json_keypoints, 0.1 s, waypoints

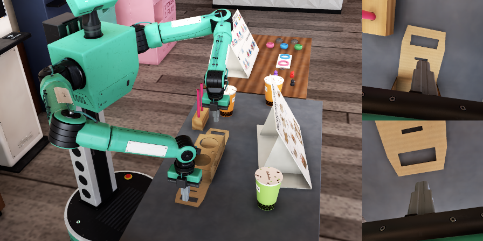R 650 -257 51, 0 -4 -100, 97 25 -1, 0. L 536 177 100, -4 12 -99, 97 26 -1, 0. Base. Camera 1228 -1093 1028, -48 69 -54, 84 54 -5
{"right": {"points": [649.7, -253.3, 170.5, 640.4, -260.0, 50.6, 659.7, -255.0, 50.5]}, "left": {"points": [540.9, 162.1, 218.9, 545.9, 179.4, 99.8, 526.5, 174.3, 99.9]}, "base": [0.0, 0.0, 0.000]}

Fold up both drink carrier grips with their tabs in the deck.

{"right": {"points": [652.1, -259.2, 161.9, 642.8, -266.7, 42.0, 662.2, -261.6, 41.9]}, "left": {"points": [528.2, 214.2, 160.4, 527.4, 249.3, 45.2, 508.1, 244.1, 45.4]}, "base": [0.1, 0.0, 0.000]}
